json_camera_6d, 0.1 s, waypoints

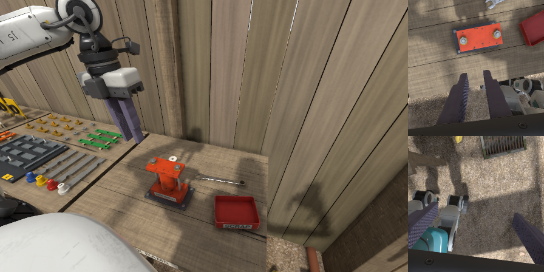R 354 198 33, 0 83 56, 77 36 -53, 128. L -186 1 431, 10 82 57, 93 13 -35, 26. Base. Camera 544, 0 -83 -56
{"right": {"position": [0.354, 0.198, 0.033], "rotation": [0.637, -0.431, 0.638, 0.770, 0.358, -0.527], "gripper": 0.128}, "left": {"position": [-0.186, 0.001, 0.431], "rotation": [0.356, -0.561, 0.747, 0.929, 0.128, -0.346], "gripper": 0.026}, "base": [0.000, 0.000, 0.000]}

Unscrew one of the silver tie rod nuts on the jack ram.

{"right": {"position": [0.354, 0.198, 0.033], "rotation": [0.638, -0.431, 0.638, 0.770, 0.357, -0.528], "gripper": 0.128}, "left": {"position": [-0.200, 0.004, 0.451], "rotation": [0.351, -0.562, 0.749, 0.931, 0.128, -0.341], "gripper": 0.026}, "base": [0.000, 0.000, 0.000]}
